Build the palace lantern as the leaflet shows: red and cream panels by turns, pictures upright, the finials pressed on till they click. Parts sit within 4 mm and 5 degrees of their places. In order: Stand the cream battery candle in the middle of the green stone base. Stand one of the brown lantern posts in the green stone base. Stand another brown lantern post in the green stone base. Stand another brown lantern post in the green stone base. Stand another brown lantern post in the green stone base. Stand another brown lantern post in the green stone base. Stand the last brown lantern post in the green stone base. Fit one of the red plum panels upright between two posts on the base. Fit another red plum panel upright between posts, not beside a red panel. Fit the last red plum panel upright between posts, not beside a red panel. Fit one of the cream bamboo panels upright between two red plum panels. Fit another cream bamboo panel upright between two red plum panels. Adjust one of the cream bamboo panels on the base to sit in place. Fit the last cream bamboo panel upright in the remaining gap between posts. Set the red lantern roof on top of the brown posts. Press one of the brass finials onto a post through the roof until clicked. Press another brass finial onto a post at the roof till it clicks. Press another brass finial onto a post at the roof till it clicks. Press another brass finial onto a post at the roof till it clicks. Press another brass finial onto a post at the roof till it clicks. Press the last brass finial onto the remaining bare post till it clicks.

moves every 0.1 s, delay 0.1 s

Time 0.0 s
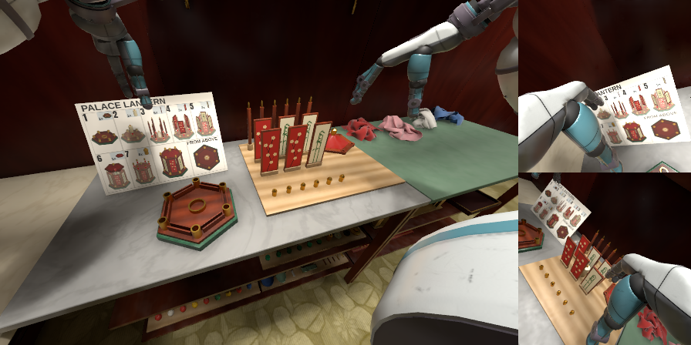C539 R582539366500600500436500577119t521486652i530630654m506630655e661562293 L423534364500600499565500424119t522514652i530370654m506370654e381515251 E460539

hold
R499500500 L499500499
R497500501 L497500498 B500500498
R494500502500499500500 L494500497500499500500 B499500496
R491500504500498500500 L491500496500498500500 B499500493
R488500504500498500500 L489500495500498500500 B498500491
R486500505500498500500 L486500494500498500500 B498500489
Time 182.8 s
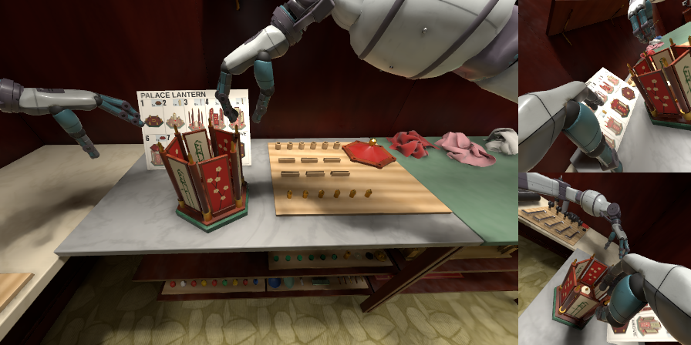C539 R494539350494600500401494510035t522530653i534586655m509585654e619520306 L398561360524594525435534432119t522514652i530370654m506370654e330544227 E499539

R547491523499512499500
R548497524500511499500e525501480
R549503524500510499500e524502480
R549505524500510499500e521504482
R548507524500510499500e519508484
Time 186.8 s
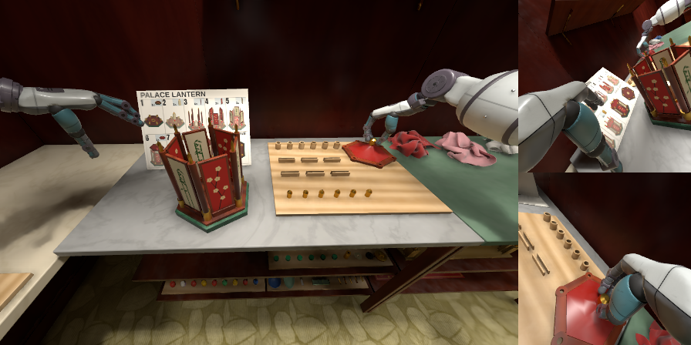C539 R621589411500600499455501590021t522536653i534576655m509578654e650540278 L398560359524594525435534432119t522514652i530370654m506370654e330544227 E499539

Ri500498499m500498499
Rt501514496i499493497m499493497
Rt501519494i498491496m499489496
hold
R500498500t501518494i498491497
R500490500
R499479500
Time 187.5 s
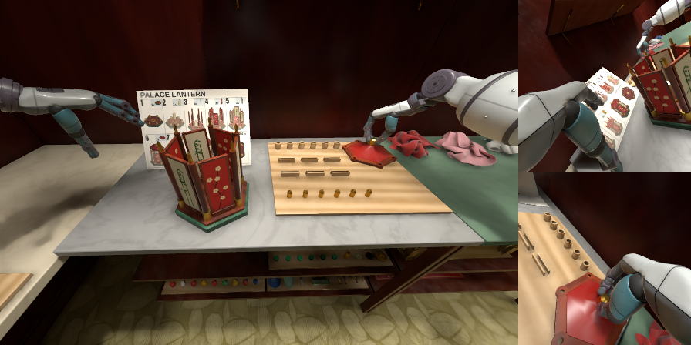C539 R621589411500600499455501590015t522539652i534573654m508577654e650540278 L398560359524594525435534432119t522514652i530370654m506370654e330543227 E499539

R495466498t502520494i498490497m500488496
R490457495t502523492i498488496m500487495e499483501
R481453492t503526491i498487496m500486494e500481498
R474455489e500483498 Le500499500
R467461486e500485498
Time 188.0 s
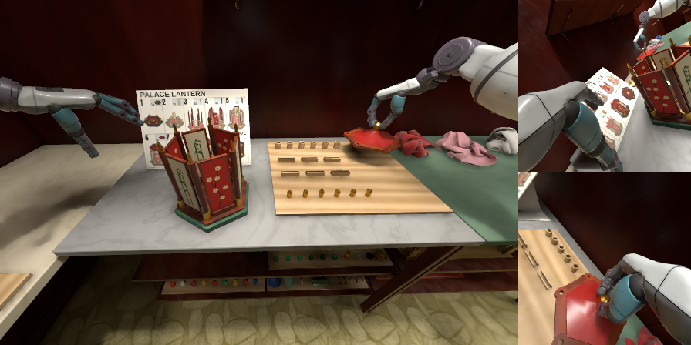C539 R615569409500600499456501590015t522539652i534572654m509577654e650533278 L398560359524594525435534432119t522514652i530370654m506370654e330543227 E499539

R463463484e500484498
R459469482e500487499
R457471482e498489501
R456474482e497490502
R455477481e496490503
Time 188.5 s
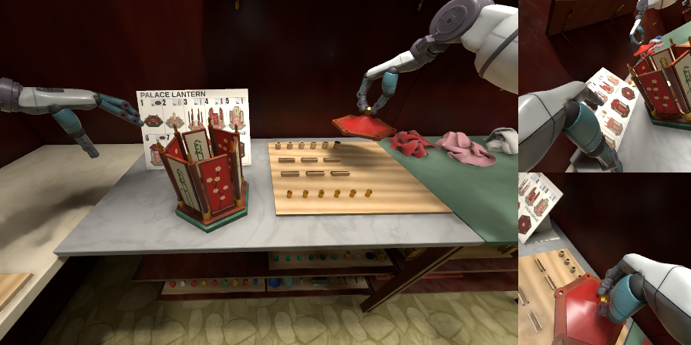C539 R594552400501600499456501590015t522539653i534572654m509577654e650526277 L398560359524594525435534432119t522514652i530370654m506370654e330543227 E499539

R454479481e495489504
R453480480e494489505
R453481480e493489506
R453482480e491487508
R453482480e490488509
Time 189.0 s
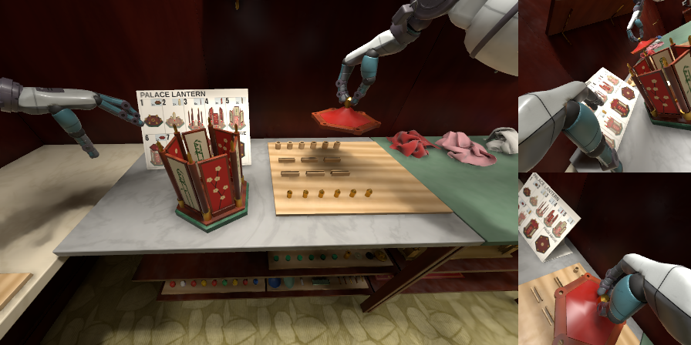C539 R568541389501600500456501590015t522539653i534572654m509577654e647520279 L398560359524594525435534432119t522514652i530370654m506370654e330543227 E499539

R453482480e488488511
R452482481e486486512
R453481481e484484513
R453481480e483484513
R453480480500500501500e481481513
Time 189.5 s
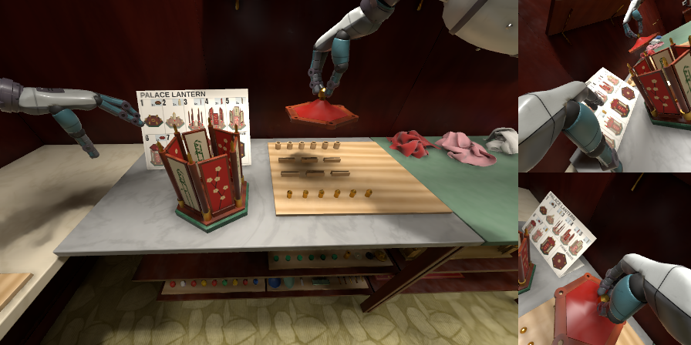C539 R543532378501600499456501590015t522539653i534572654m509577654e640513285 L398560359524594525435534432119t522514652i530370654m506370654e330543227 E499539

R454480481e480482513
R454479481e477480514
R454480480e475480514
R453480480e474480514
R453482480e472481514
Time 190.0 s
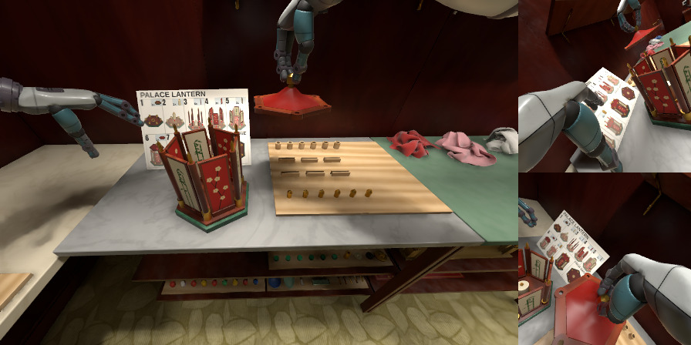C539 R518521368500600499456501590015t522539653i534572654m509577654e628502293 L398560359524594525435534432119t522514652i530370654m506370654e330543227 E499539

R452482480
R452485480e467493520
R452486480
R452491480t504526490i497488495m499485493
R451494479
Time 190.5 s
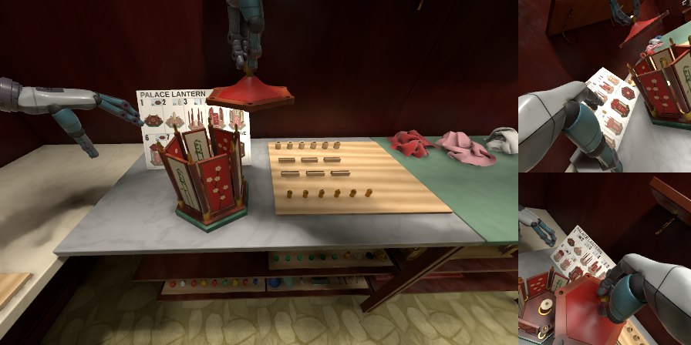C539 R492514357500600499456501590015t522539653i534572654m509577654e611495302 L398560359523594525435534432119t522514652i530370654m506370654e330543227 E499539

R451502479e465488512
R453511480e467491511
R461523483e475498510
R469530487e481505510
R482528493e489508508
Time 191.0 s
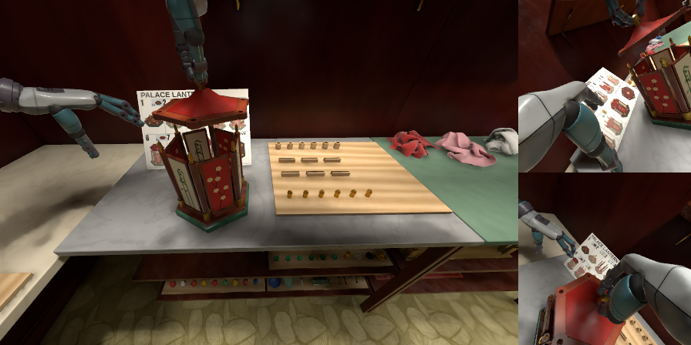C539 R468520347500600500456501590014t522540652i534572654m509577654e593490309 L398560359524594525435534432119t522514652i530370654m506370654e330543227 E499539

R493521497e497508505
R499511499
hold
hold
hold
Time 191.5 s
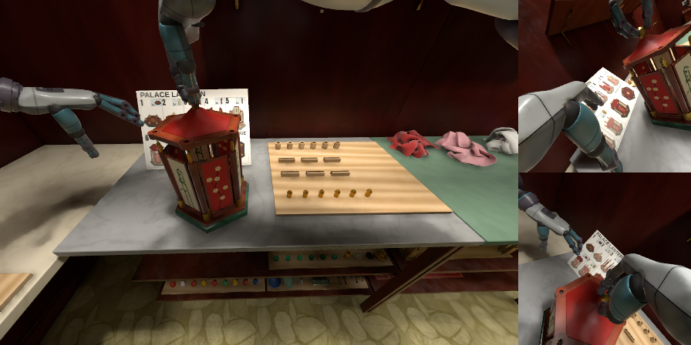C539 R464528346500600500456500590014t522540652i534572654m509577654e590493311 L398560359524594525435534432119t522514652i530370654m506370654e329543227 E499539

R499501499501501501500
R498503499503501501500
R499504499
R500504499
R500505500
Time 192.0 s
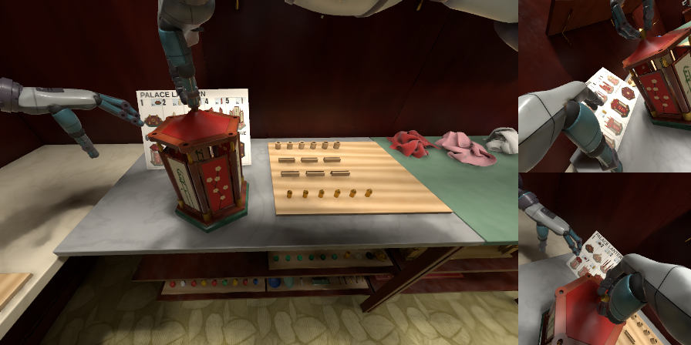C539 R464530345499600502457498590014t522540652i534572654m509577654e590493311 L398560359524594525435534432119t522514652i530370654m506370654e330543227 E499539

R500506500
R500508500
R500509500
R500509500
R500508500
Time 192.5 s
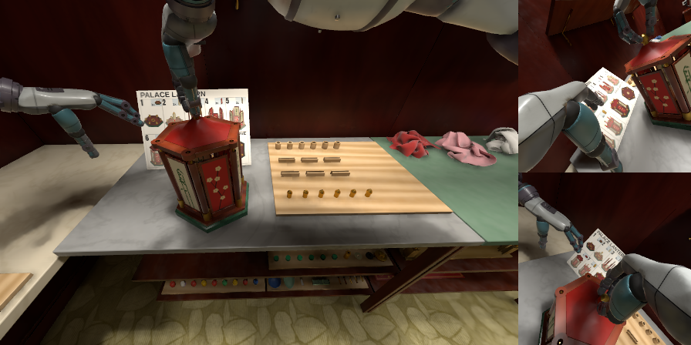C539 R464534345499600502457498590014t522540652i534572654m509577654e591495312 L398560359524594525435534432119t522514652i530370654m506370654e330543227 E499539

R500507500e502501500
R500505499
R500502499
hold
hold
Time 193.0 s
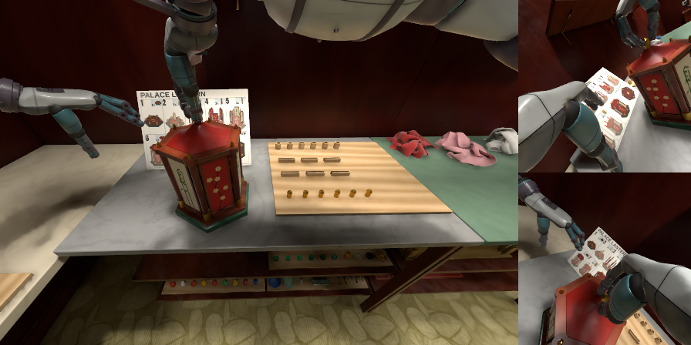C539 R464537345499600502457498590014t522540652i534572654m509577654e591497313 L398560359524594525435534432119t522514652i530370654m506370654e330543227 E499539

R500501500t503520494i498491497m499489495
Rt501507498i499497499m500496498
Rt500499500i500501500m500501500
hold
Rt500499500i500501500
Rm500501500
Rt500498500i500503500m500503500
Rt500495500i500508500m500505500
Ri499509500m500505500
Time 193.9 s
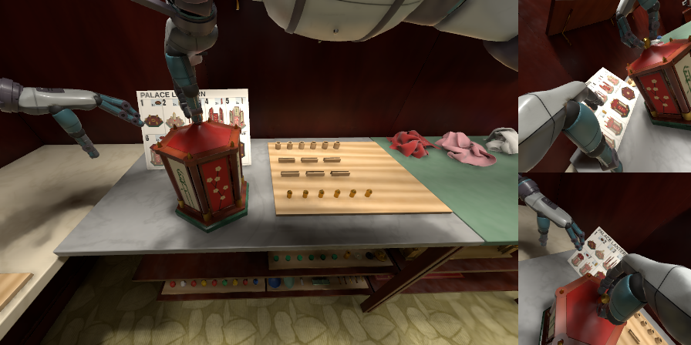C539 R464537345499600502457498590020t522537653i534575654m509580655e591497313 L398560359524594525435534432119t522514652i530370654m506370654e330543227 E499539

Rt500497501i499506500m500502500
R500498500
R500490500t500497500i500503500m500502500
R502480500t500503500i500499500m500498500
R510470500500501500500t500503500i501500500m500499500
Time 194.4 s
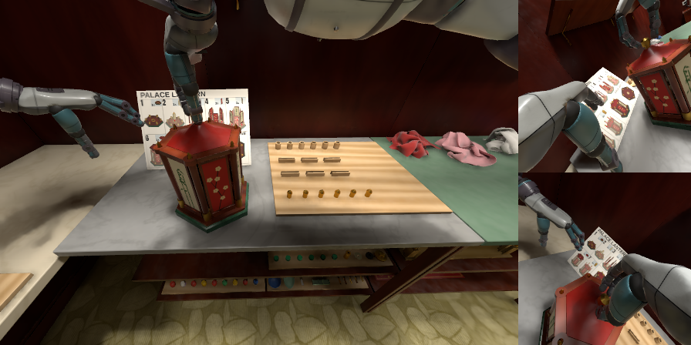C539 R464536345499600502457498590032t522532653i533584654m509584655e591496312 L398560359524594525435534432119t522514652i530370654m506370654e330543227 E499539

R521466500t500510499i500496500m499496499e514486488
R536473501499501500500t500501500i500499500m500498500e528491484
R547486501499501500500m500499500e539502483
R552503501499502500500t500506498i499497499m500496499e545512483
R550518501499502500500t500499500i500499500m500499500e543518484
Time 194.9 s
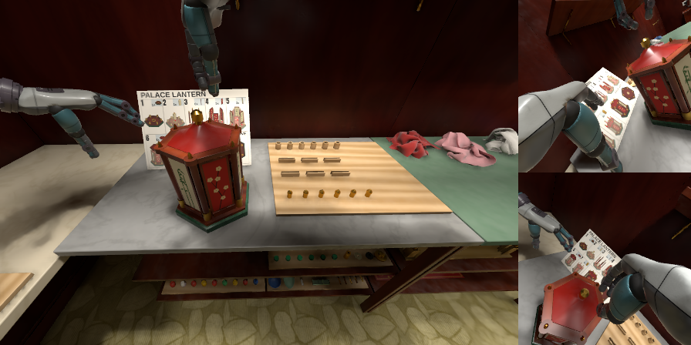C539 R478522346499600502458498591025t522536653i534582654m509581654e602492306 L398560359524594525435534432119t522514652i530370654m506370654e330543227 E499539

R545530501499502499500t500502500m500499500e542523485
R539537501t500505499i500498500m500497499e537525486
R534542501499501499500t501511497i499495499m500495498e534527487
R532546501t500496501i500499501m500501501e530527487
R529547501499501500500i501501501e529527486
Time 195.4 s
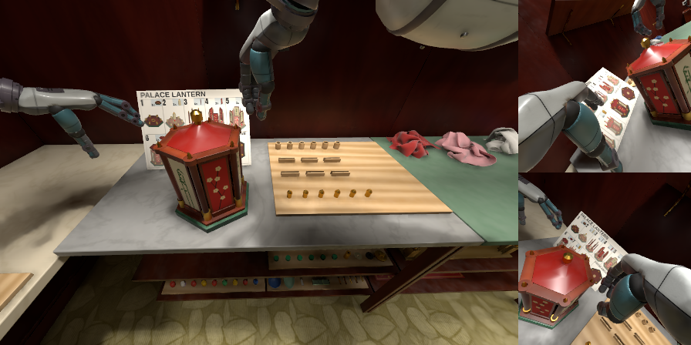C539 R501539346500600501461499592014t522543651i533579654m509577653e624505298 L398560359524594525435534432119t522514652i530370654m506370654e330543227 E499539

R527548500t499491502
R525549500i500501500
R524549501500501499500e520525487
R523550501e519524487
R520550500499501500500e518526487
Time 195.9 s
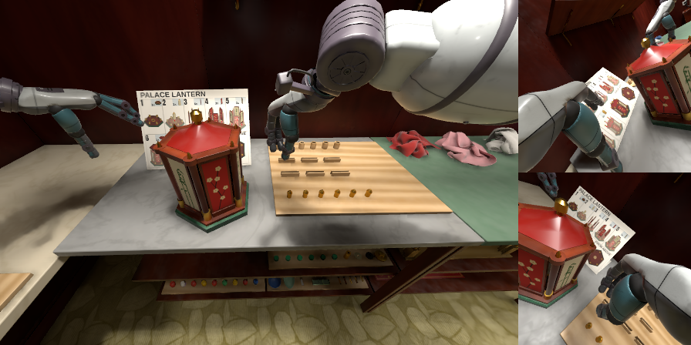C539 R516565346500600500462500593024t521536653i534580655m509580655e638520290 L398560359524594525435534432119t522514652i530370654m506370654e329543227 E499539

R518550500e515524488
R515548500
R509536500
R504526500
R501513500
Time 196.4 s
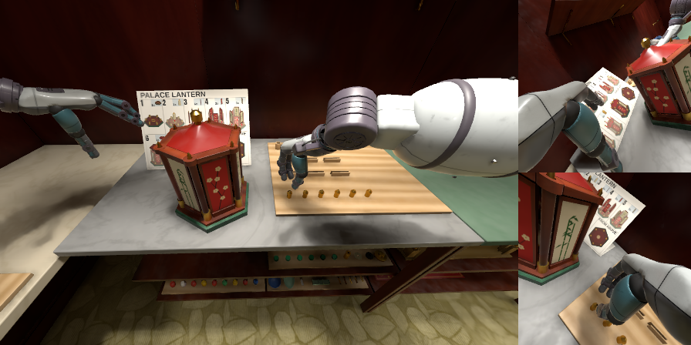C539 R525590346500600499463501593024t521536653i533580655m509580655e645533285 L398560359524594525435534432119t522514652i530370654m506370654e329543227 E499539

hold
hold
hold
R499508500
R499516500t500501501i500497500m500498500
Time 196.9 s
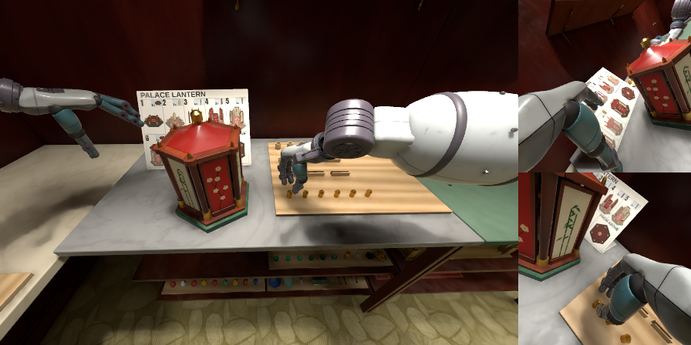C539 R525593346500600499463501593024t521536653i533580655m509580655e645535285 L398560359524594525435534432119t522514652i530370654m506370654e330543227 E499539

R499518500500501500500t500505501i500494500m500494500
R499515500t500505500i500494500e498504502
R499509499t500507500i500494500m500494500
Rt500506500i500494500m500494500
Rt500506500i500494500m500494500
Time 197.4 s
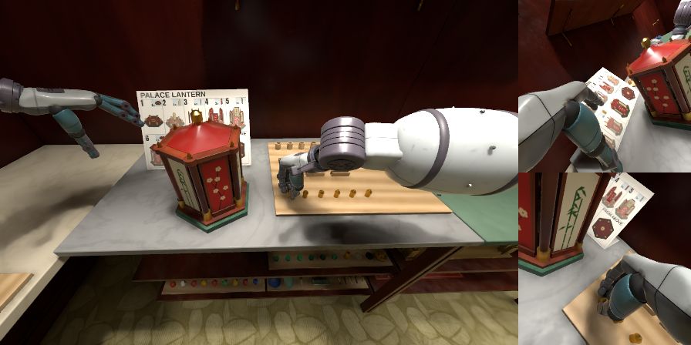C539 R524601346500600499464501593011t522541654i534573655m509573655e644538286 L398561359524594525435534432119t522514652i530370654m506370654e330543227 E499539

Rt500500499i500493499m500499499
R500501500t500505498i500498499m500496498
Rt501512496i499497498m499494497
Rt501516496i499497498m499492497
hold
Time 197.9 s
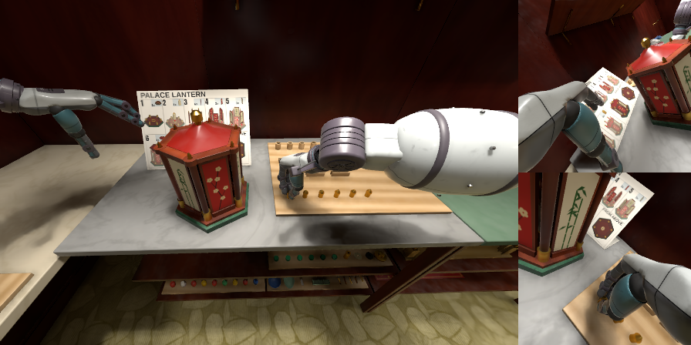C539 R524601346500600499464501593006t522543653i534568654m509572655e645538285 L398561359524594525435534432119t522514652i530370654m506370654e330543227 E499539

Ri499496499
hold
R500499501t500512496
R501492500
R500481500m500491496
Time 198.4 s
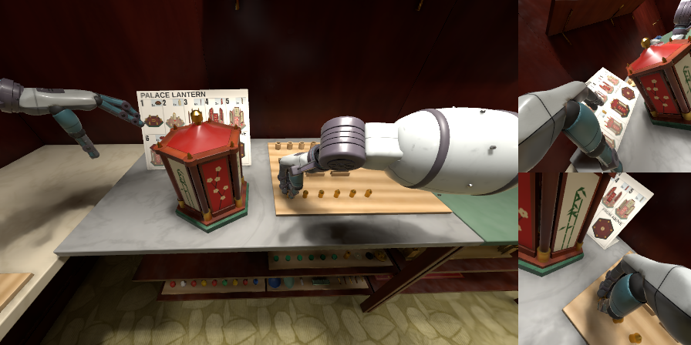C539 R524600346500600499464501593005t522545653i533568654m509572655e644538285 L398561359524594525435534432119t522514652i530370654m506370654e330543227 E499539

R496467499
R492458497e495478504
R486454495t500513496i499495498e491475508
R481452494e486475512
R478453493t500515495m499490495e483473514 Le500501500
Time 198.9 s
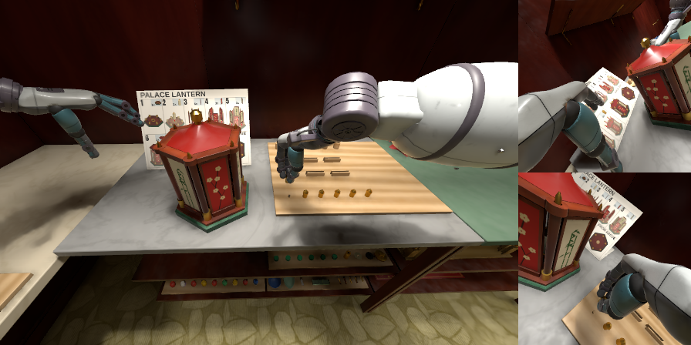C539 R520580344500600499464500593005t522544653i533568654m509572655e643529287 L398560359524594525435534432119t522514652i530370654m506370654e330543227 E499539

R477454493t500513496i499496499m499491496e481473514
R474455493t500512496e479473515
R472456492e476471515
R470458492
R468459493
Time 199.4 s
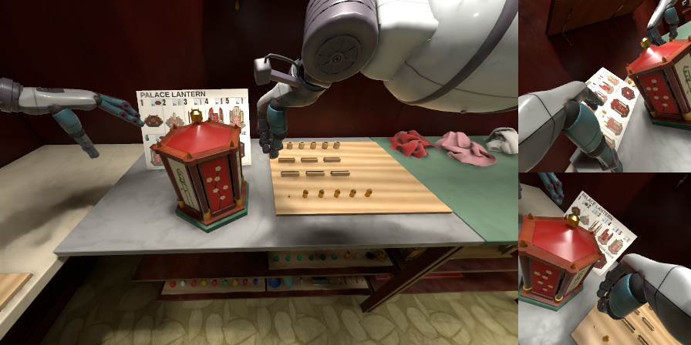C539 R507556340500600499464501593005t522544653i533567654m509572655e632515294 L398560359524594525435534432119t522514652i530370654m506370654e330544227 E499539

R466462492
R464464493e467472514
R461467493e464471513
R458470494e460474514
R455474495e458477514
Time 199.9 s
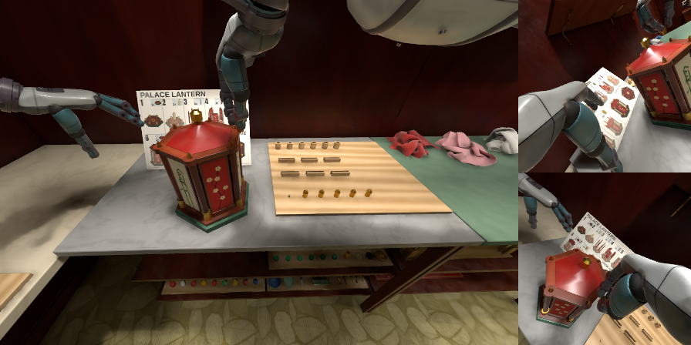C539 R487536336500600499464501593005t522544653i533567654m509572655e614500303 L398560359523594525435534432119t522514652i530370654m506370654e330544227 E499539

R454478496501499500500e456480513
R452483496e454482512
R450488496e453484511
R450497497500500501500e453490511
R451508498t499514496i499496498m499491496e455496511
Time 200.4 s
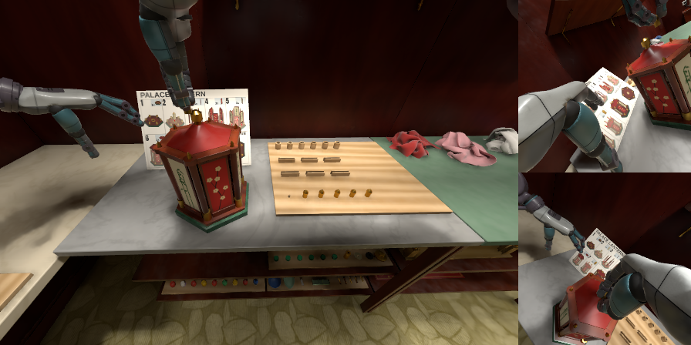C539 R461526334500600500463501593005t522544653i533567654m509572655e588489310 L398560359523594525435534432119t522514652i530370654m506370654e330544227 E499539

R459521499t499516495i499495498m499490495e462502510
R468529499t500517495i499494498m499489495
R482528500
R493521500i499495498
R499512500
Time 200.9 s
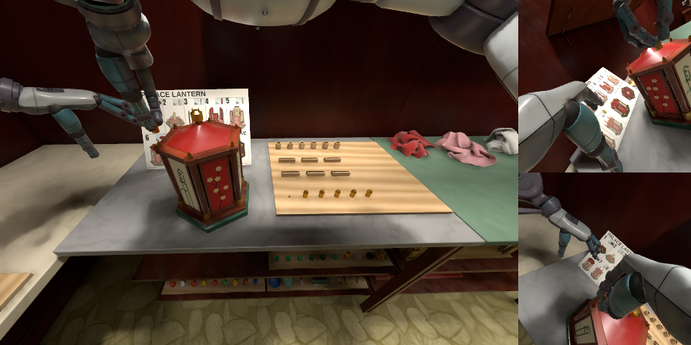C539 R444538334500600499463501593004t522545653i534566654m509572655e570490315 L398560359524594525435534432119t522514652i530370654m506370654e330544227 E499539

Rt499511496i499498499m500491496
hold
hold
R500502499t500516495i499497499m499489495
R500503499t500517495i499496499
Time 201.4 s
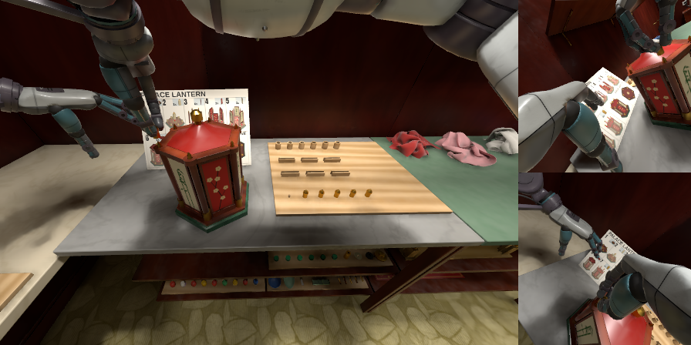C539 R443540334500600500463500593004t522544653i533566654m509572655e570492316 L398560359524594525435534432119t522514652i530370654m506370654e330544227 E499539

R500504499
R499505499i499496498m500488494
R499506500
R500506500
R500507500
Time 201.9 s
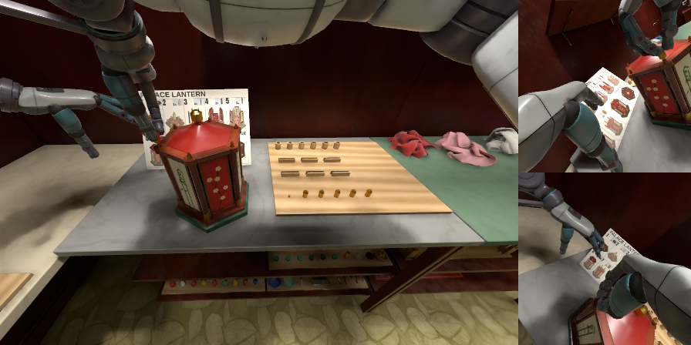C539 R443543333500600500463500593004t522545653i533566654m509572655e569493316 L398560359524594525435534432119t522514652i530370654m506370654e330544227 E499539

R500508500
R500508500e501502501
R500509500e502502501
R501510500499500500500t499517494e501503501
R501511500t500520493i499495498m499487494
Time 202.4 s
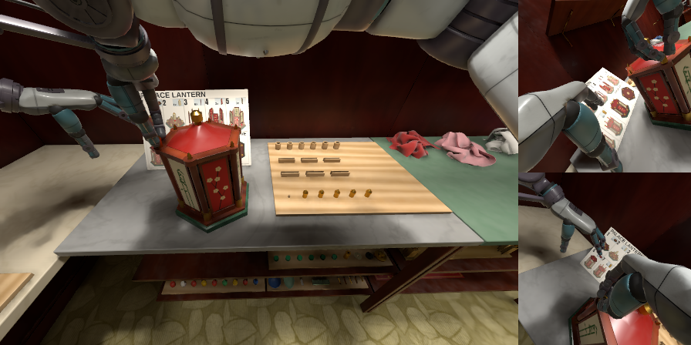C539 R443546333499600500463500593004t522545653i533566653m509572655e569495317 L398560360524594525435534432119t522514652i530370654m506370654e330544227 E499539

R500510501t500522492i498494498m499486494
Rt502524491i498492497m499487495
R500506501
R500502500
R500497500
R500494500
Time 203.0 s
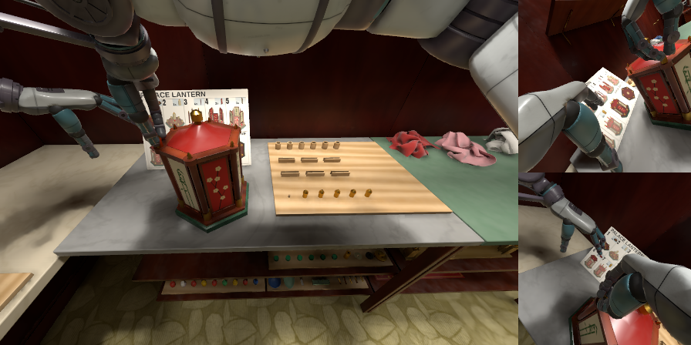C539 R443546333499600499463500593003t522546653i534566653m509572655e570494317 L398560359524594525435534432119t522514652i530370654m506370654e330544227 E499539

R500494500t501520492i498493497
Rt502522492i498492497
Rt502523491m499486494
hold
hold
R500501500
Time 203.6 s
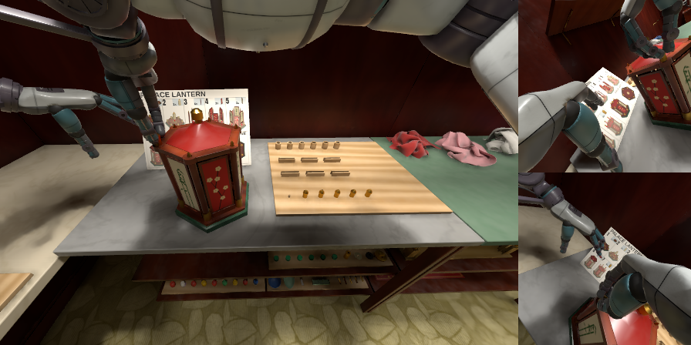C539 R443544333499600499463501593003t522546653i534566654m509572655e569494317 L398560359524594525435534432119t522514652i530370654m506370654e330544227 E499539

R500503500t501517494i498494497m499489495
R500504500t500506498i499498499m500496498
R500503500t500499500i500501500m500501500
hold
Ri500501500m500501500
Rt500499500i500501500m500501500
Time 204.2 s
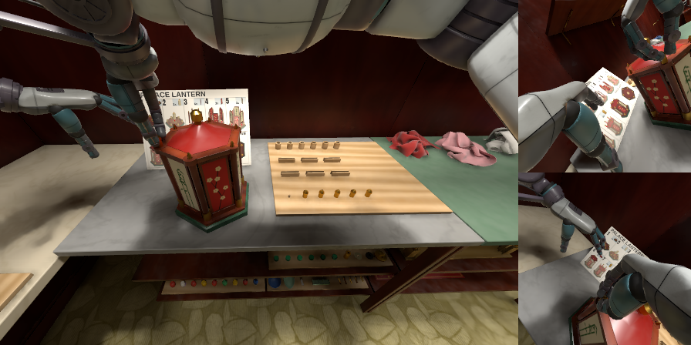C539 R443545333499600499463501593006t522544653i534567654m509574655e569495317 L398560359524594525435534432119t522514652i530370654m506370654e330544227 E499539

R500499500i500502500m500501500
R500490500t500495500i500507500m500505500
R502479500t499491499i501513500m500508499e502489495
R508468500t499493500i500511501m500506499e508485492
R517463501i500506501m500502500e516485490
R531466502m500499500e529489489
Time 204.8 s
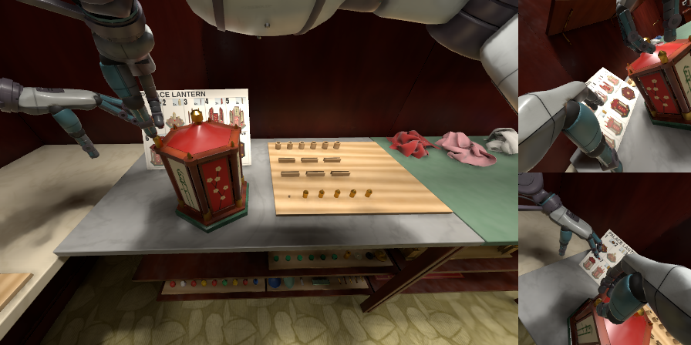C539 R445537333499600499463501593024t522536653i534579654m509581655e571491315 L398560359524594525435534432119t522514652i530370654m506370654e330544227 E499539

R543474504e540495488
R551486505t500501500e548503488
R554498506e550510488
R553510506e549515488
R550518506e548520488
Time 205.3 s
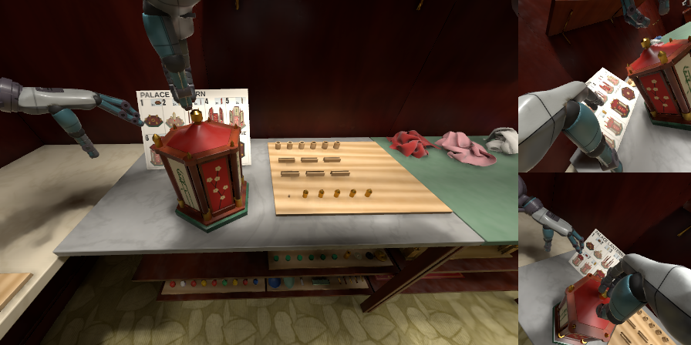C539 R467526335499600499463500593024t521536653i534580655m509581655e593490309 L398560359524594525435534432119t522514652i530370654m506370654e330544227 E499539

R548524507500500499500e546523487
R547528507e545524485
R544531506e543525484
R543533506e539526483
R541536507e537527482
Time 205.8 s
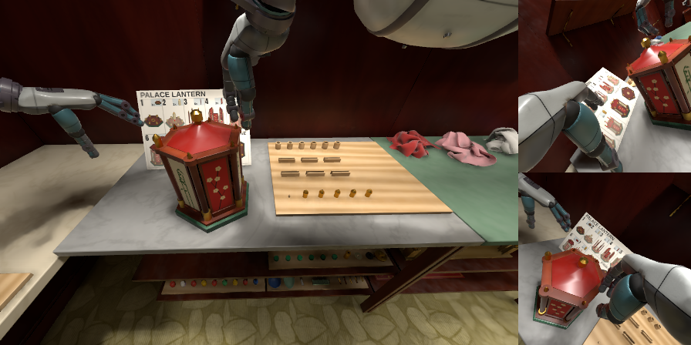C539 R494539339499600500463500593024t521536653i534580655m509581655e618502301 L398560359524594525435534432119t522514652i530370654m506370654e330544227 E499539

R541536507
R540536507
R540538507
R539538507e530525475
R538539507e528523474
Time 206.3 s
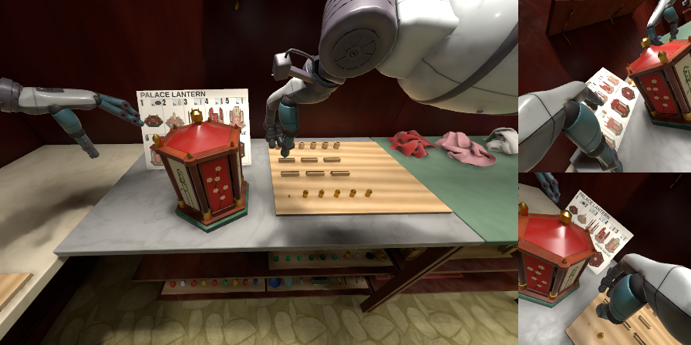C539 R516559342499600499463501593024t521536653i534580655m509581655e638518290 L398560359524594525435534432119t522514652i530370654m506370654e330544227 E499539

R535541506e525523475
R533543505e522523476 Le500496500
R529543505500501499500
R523542504
R513536502
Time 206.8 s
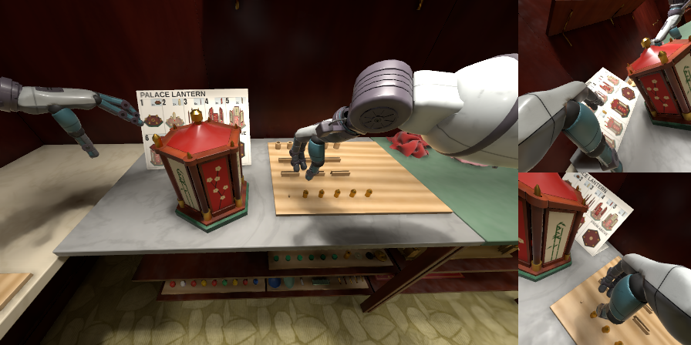C539 R534582346500600499464501593024t521536653i534580655m509581655e651531276 L398560359524594525435535432119t522514652i530370654m506370654e329543227 E499539

R505525501
R501512501
R500504500
hold
hold
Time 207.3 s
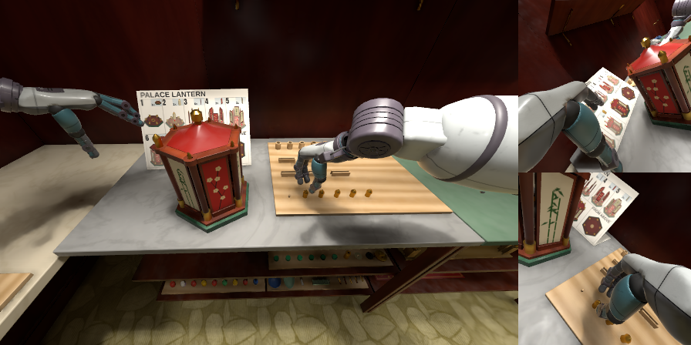C539 R538593346500600499464501593024t521536653i534580655m509581655e653537274 L398560359524594525435534432119t522514652i530370654m506370654e330543227 E499539

R500508500e500500500
R500515500t500502500i500498500m500498500e502503499
R500518499500499501500t500505500i500495500m500495500e500506499
R500516499t500505500i500495500m500495500
R500509500t500505500i500495500m500495500
